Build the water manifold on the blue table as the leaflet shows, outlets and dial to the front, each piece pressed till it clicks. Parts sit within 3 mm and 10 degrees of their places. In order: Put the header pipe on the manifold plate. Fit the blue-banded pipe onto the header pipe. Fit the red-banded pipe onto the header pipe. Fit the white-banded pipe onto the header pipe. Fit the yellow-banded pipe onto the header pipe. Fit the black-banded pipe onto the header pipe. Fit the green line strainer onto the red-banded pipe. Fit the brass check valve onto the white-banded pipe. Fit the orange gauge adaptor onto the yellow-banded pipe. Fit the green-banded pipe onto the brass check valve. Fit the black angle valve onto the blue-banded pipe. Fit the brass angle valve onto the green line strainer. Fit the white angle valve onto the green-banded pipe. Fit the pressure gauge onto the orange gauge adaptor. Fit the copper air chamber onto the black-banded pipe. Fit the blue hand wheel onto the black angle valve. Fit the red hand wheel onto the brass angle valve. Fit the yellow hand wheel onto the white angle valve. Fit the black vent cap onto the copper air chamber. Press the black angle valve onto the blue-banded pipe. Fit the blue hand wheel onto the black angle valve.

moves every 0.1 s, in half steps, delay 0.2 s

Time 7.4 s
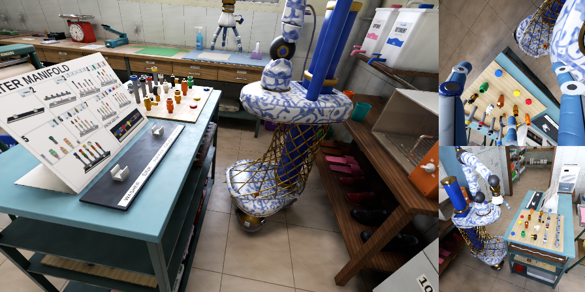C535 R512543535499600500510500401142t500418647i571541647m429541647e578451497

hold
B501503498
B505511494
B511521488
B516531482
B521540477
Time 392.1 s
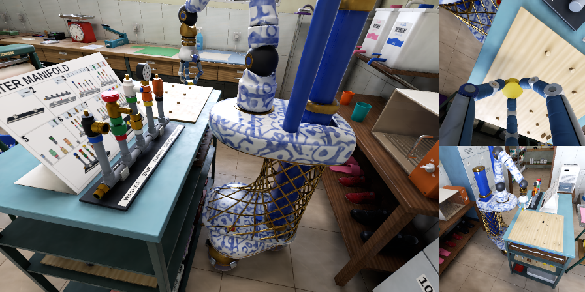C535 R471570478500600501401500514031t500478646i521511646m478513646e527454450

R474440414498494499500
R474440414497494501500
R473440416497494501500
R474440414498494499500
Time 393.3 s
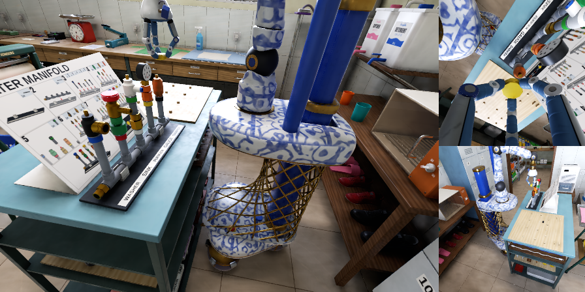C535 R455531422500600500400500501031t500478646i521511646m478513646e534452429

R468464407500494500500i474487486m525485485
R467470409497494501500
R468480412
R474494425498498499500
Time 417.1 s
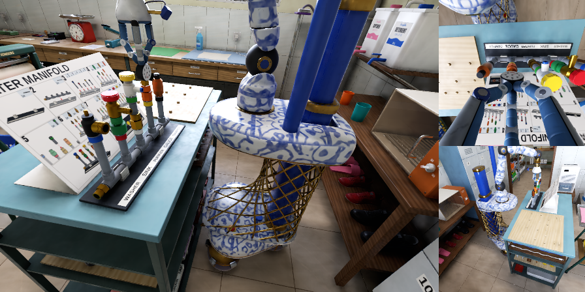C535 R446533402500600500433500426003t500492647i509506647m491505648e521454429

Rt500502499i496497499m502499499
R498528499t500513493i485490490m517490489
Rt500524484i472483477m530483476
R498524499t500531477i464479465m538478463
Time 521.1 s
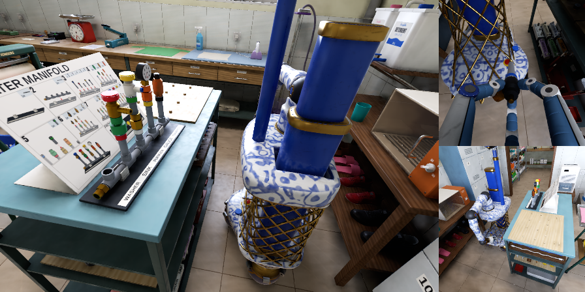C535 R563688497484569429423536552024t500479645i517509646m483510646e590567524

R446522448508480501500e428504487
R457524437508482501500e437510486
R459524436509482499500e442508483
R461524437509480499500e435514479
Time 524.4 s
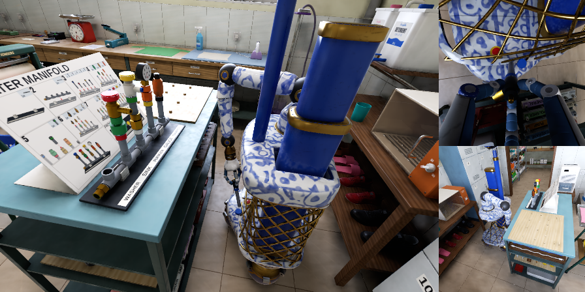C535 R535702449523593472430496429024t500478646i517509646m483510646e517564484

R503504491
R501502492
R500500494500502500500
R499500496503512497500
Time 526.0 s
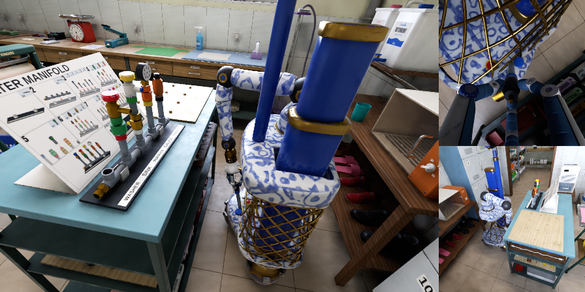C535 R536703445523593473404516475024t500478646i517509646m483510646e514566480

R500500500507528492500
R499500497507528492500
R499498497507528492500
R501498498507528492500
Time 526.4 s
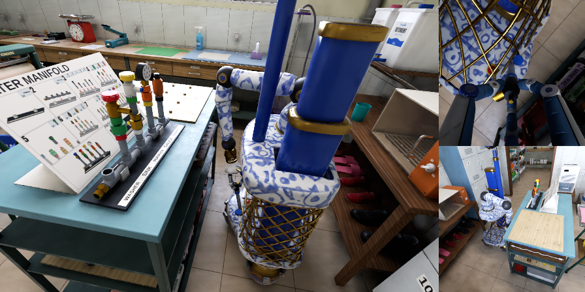C535 R536703445522594473403523498024t500478646i517509646m483510646e514566479

R501500498507530492500
R499500497507530492500
R499498497507528492500
R501498498508528490500
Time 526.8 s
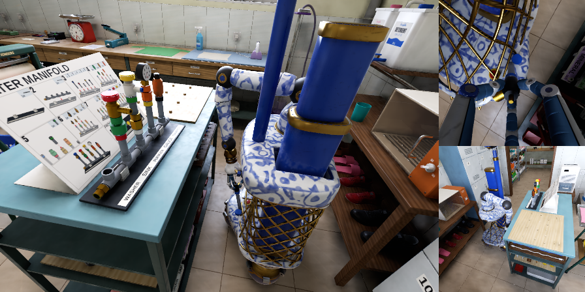C535 R536703445522594473406528521024t500478646i517509646m483510646e514566478

R501500498508528490500
R499500497507528492500
R499498497507530492500
R500498500505530491500
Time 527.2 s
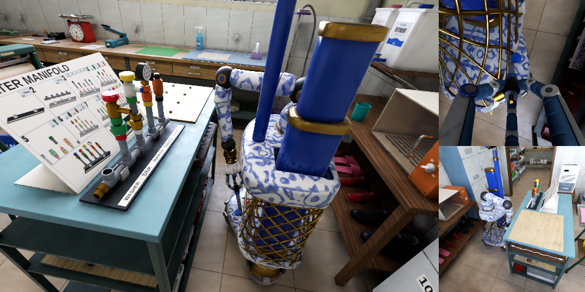C535 R536703444523594474415532542024t500478646i517509646m483510646e513565477

R500500500505528491500
R499500497507528492500
R499498497507526492500
R498498495504516495500
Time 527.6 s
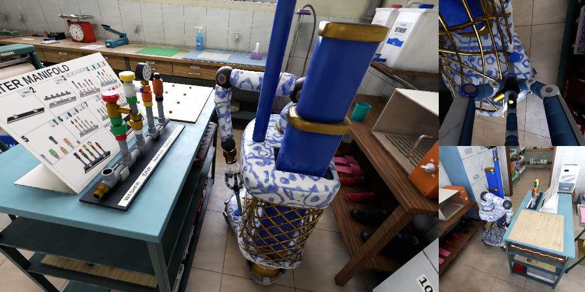C535 R536703444523594473429535561024t500478646i517509646m483510646e513566477

R496500492
R496500492500502500500
R496498492
R495498492
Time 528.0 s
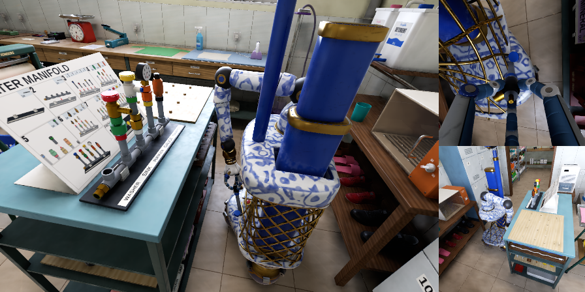C535 R535703443523594473439535571024t500478646i517509646m483510646e512565475

R492500493
R491500495
R493498495
hold
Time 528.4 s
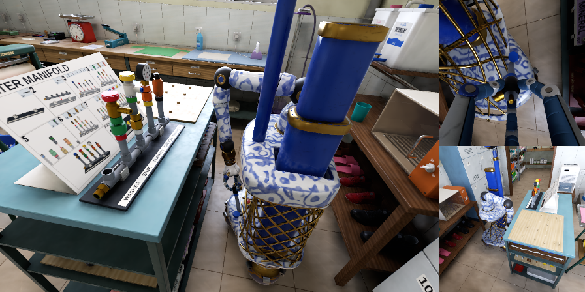C535 R534703441523594473439535571024t500478646i517509646m483510646e512565473

hold
hold
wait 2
R502500501497492503500
R504500501493482506500
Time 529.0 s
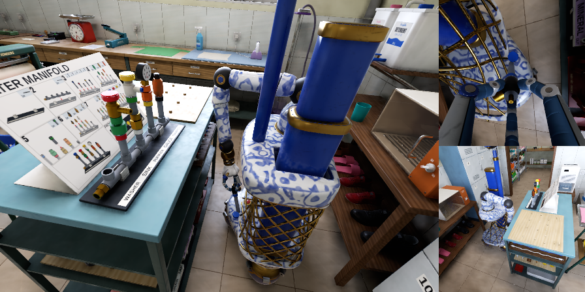C535 R533703440523594473439535571024t500478646i517509646m483510646e511565473

R505502504493480508500
R505502504493480508500
R506500502491480507500
R506500502492480505500
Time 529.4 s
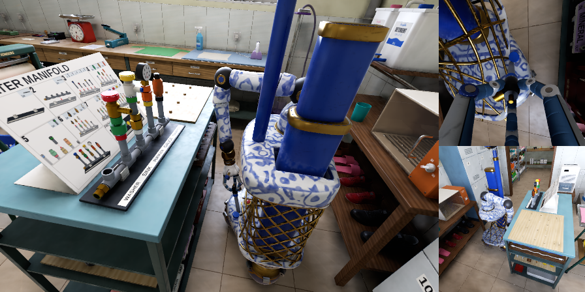C535 R534704441522593472431535563024t500478646i517509646m483510646e512566475

R506502502493480506500
R506502502493480508500
R506500502493482508500
R508500501493484508500
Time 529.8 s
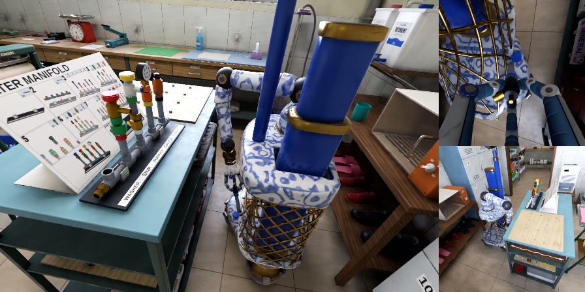C535 R535704441522593470421535550024t500478646i517509646m483510646e514567478

R509502499493484508500
R506502500493484508500
R506502500492484510500
R507502498492484510500
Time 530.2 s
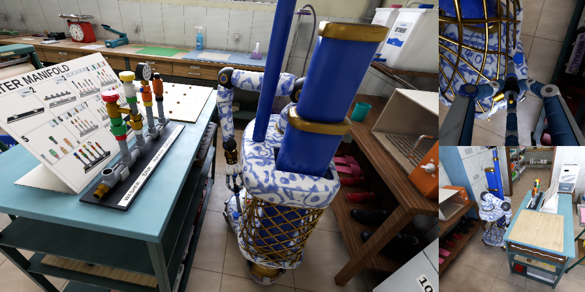C535 R536704442520593468413532537024t500478646i517509646m483509646e516568482

R507502498494484511500
R507502498495484509500
R506502496495482509500
R503504492495482507500
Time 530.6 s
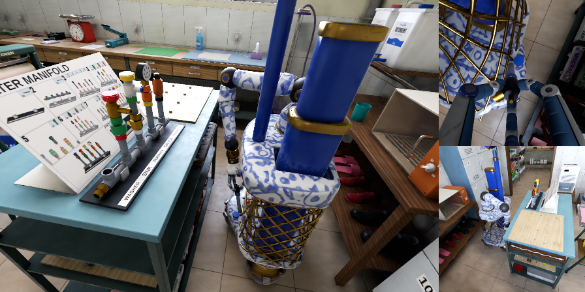C535 R537704442517592466407527524024t500478646i517509646m483509646e519568487

R499504491498498499500
R496504494502516494500i476483483m522486486
R496504494503526491500
R496504494504528489500
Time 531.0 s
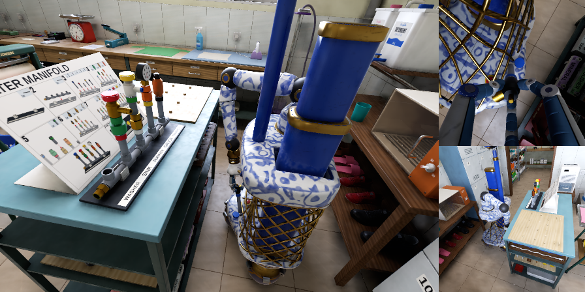C535 R538704441517592465404524515024t500478646i517509646m483509646e519569487

R496504494503526491500
R498504495505526491500
R497504497505526491500
R495504496503526491500
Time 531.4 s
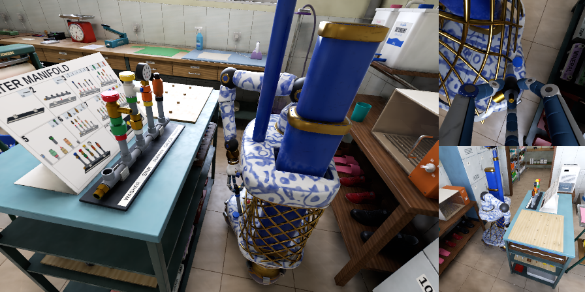C535 R536704440517592465410529533024t500478646i518508646m484509645e519569486

R495504496503528491500
R495504496504528489500
R495502496503526491500i475485483m520486488
R495502496505524493500
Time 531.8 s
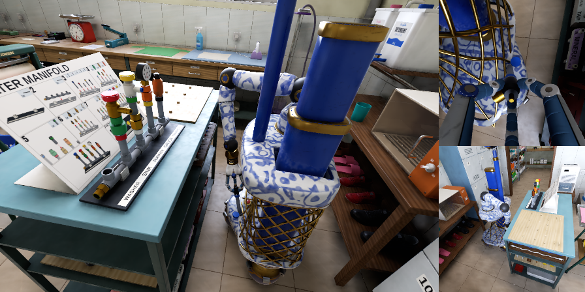C535 R536704440517592465421534551024t500478646i518508646m484509645e518569486

R495502496505522493500
R493502495503522492500
R493502495503522492500
R495502496503522492500
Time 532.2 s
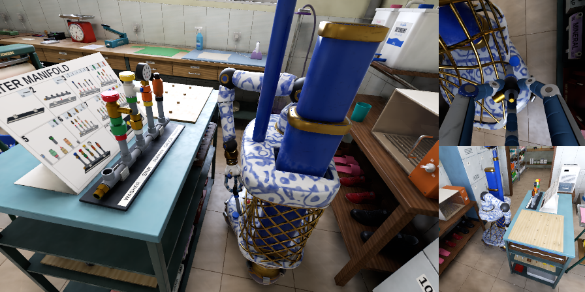C535 R534704439517592465433537565024t500478646i517509646m484509645e517569484

hold
hold
R498502499500502500500
hold
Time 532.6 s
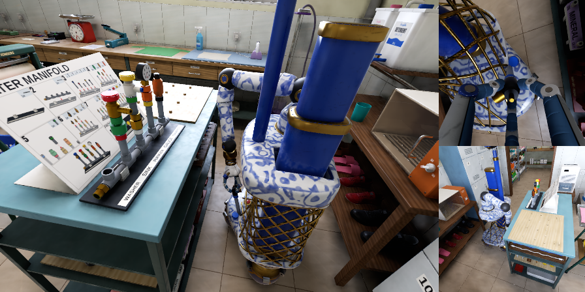C535 R533704438517592465444539574024t500478646i517509646m484509645e517569484

hold
hold
R506500502
R509500503
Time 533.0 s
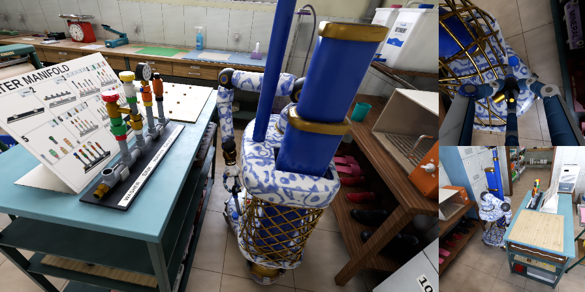C535 R533704438518592465445539574024t500478646i517509646m484509645e517569483

R509500505
R509500505
R509498505
R506496507
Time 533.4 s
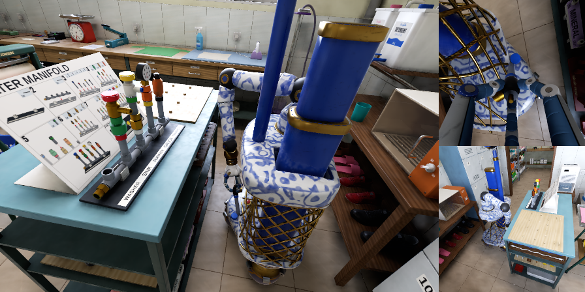C535 R535704439517592465445539574024t500478646i517509646m483510646e518569485

R504494506
R503492503
R502494501
hold
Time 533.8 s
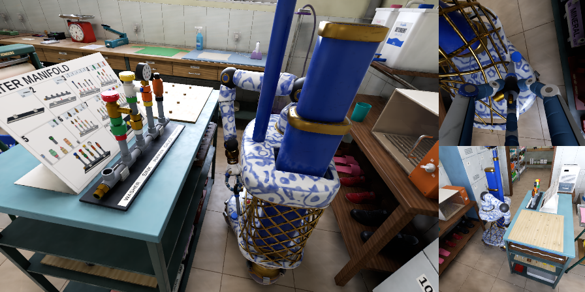C535 R536703440517592465445539574024t500478646i517509646m483509646e519569487

hold
Rt501521489m521485487
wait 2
R499484515
R499468532
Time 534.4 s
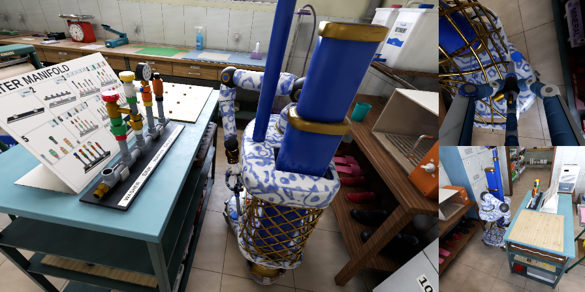C535 R536703440517592465445539574024t500478646i517509646m483509646e519568487

R505460551
R512456566
R518458579
R523464583500500500500
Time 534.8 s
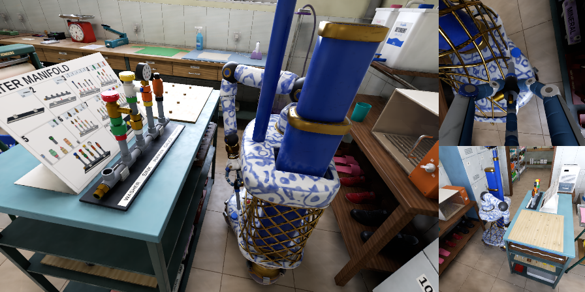C535 R537697447517592465445538574024t500478646i517509646m483509646e521561490

R528470587502500501500
R530472586
R532474588e538468529
R532474586e534470523
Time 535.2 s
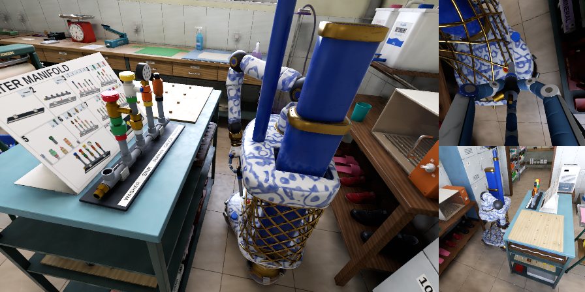C535 R541689464516592465445538574024t500478646i517509646m483509646e530551499

R531468584
R530462581502500501500
R528452576506502502500
R527444572508504503500
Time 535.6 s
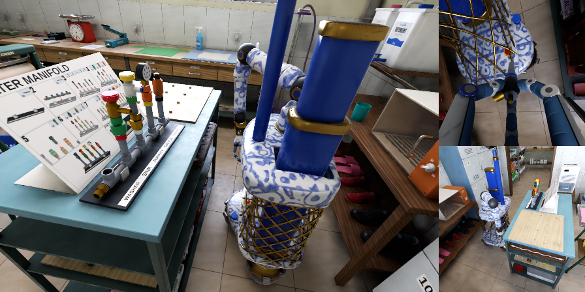C535 R549683483516592465445538574024t500478646i517509646m483509646e539544505

R525438567509506503500
R523434564511506504500
R521432559512504507500
R520428561512504507500
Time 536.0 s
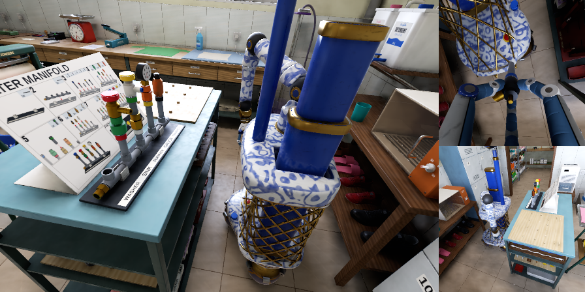C535 R554671500513595470446532578024t500478646i517509646m483509646e549531507

R520424556511506504500
R516422549511506504500
R513414541511508504500
R509410533509512503500
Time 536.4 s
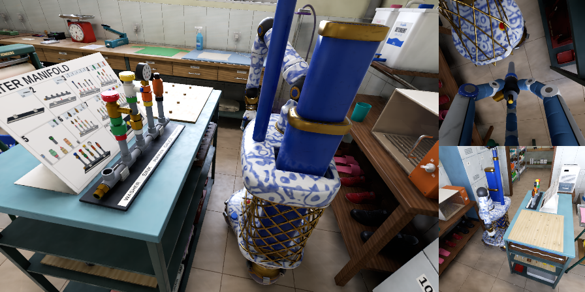C535 R559656513507597478448522582024t500478646i517509646m483509646e558517503

R504410525510516502500
R502406518510518502500
R500406511508520501500
R497404508509520499500
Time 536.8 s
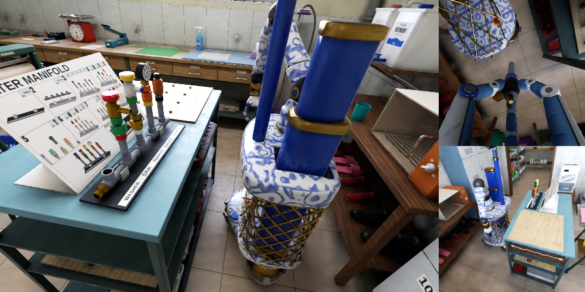C535 R561636520503599486455514588024t500478646i517509646m483509646e565502493

R496406505509520499500i476484483m522486486
R495406502508520501500
R492406497508520501500
R487406489509520499500
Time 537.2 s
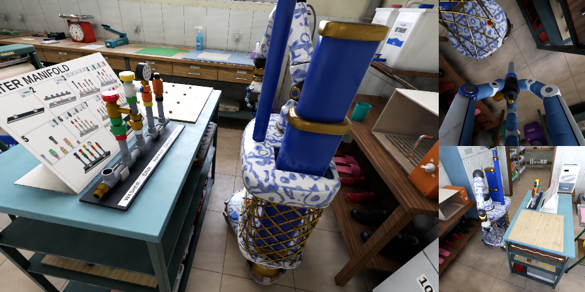C535 R560615522501600493469507595024t500478646i517509646m483509646e570490477

R484408479506522500500
R481412472502524501500
R477416464500526500500
R475418459499526497500
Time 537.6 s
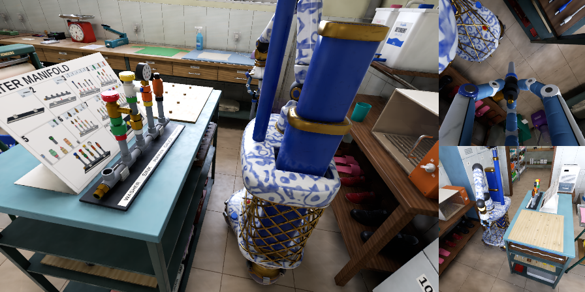C535 R558595520500600500484500599024t500478646i517509646m483509646e578482459

R475422457498526499500
R475426457498526499500
R477440464498520499500
R482454472500516500500
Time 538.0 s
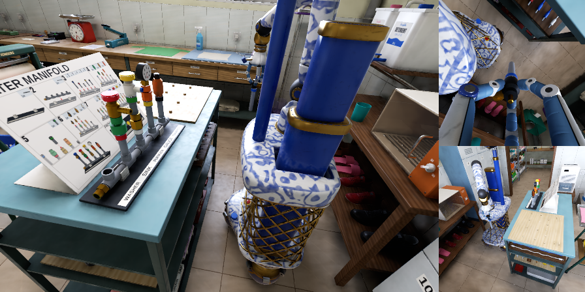C535 R553577511500600500504500600024t500478646i517509646m483509646e587479446

R489474483
hold
R499500502498500499500
hold
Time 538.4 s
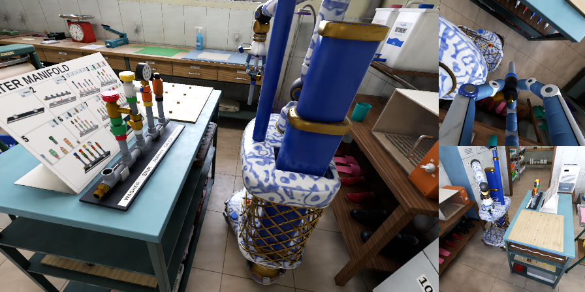C535 R549566505500600501516499599024t500478646i517509646m483509646e591479440

R500500500
hold
R500492500e504492501
R500478500e504478501
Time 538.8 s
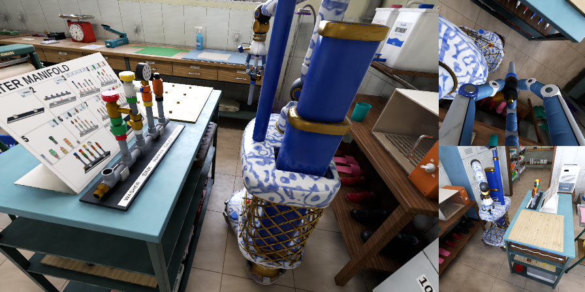C535 R549567505500600500516500599024t500478646i517509646m483509646e591479440

R500462500e502464501
R500452500e503458499
R500446500e503458497
R500452500i477483483m523486486e501460498
